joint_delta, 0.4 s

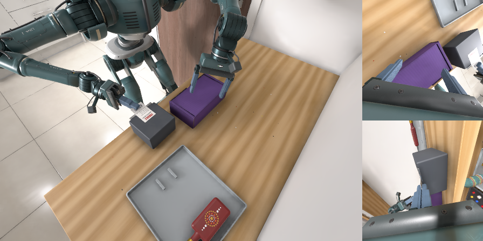R joints 116 95 -146 136 -44 -24 28, 441 -271 79, 91 38 -16, -16 -2 -99, 0. L joints 105 2 -105 50 -57 74 5, 581 -52 118, 4 -34 -94, -64 -73 24, 100. Torso joints 262. Base. Camera 836 -390 545, -43 36 -83, 65 76 -1

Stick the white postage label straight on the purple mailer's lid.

R434531586526563519437499 L522494475515490494603450 B500500500
